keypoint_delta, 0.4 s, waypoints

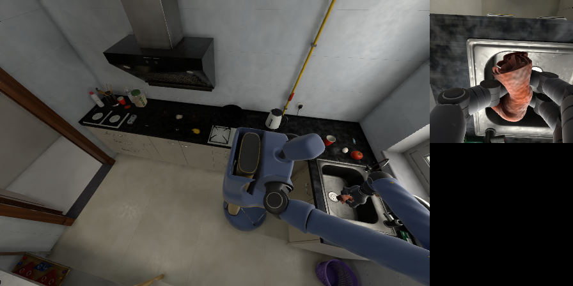R 877 1102 271, 12 99 -4, 23 1 97, 14, tips 0 1 173, 15 37 177, -15 38 177. Base. Camera 2133, -3 81 59, 100 4 0

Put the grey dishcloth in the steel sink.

R559615549554488502547488476t500519489i500482496m500481496 B500500500
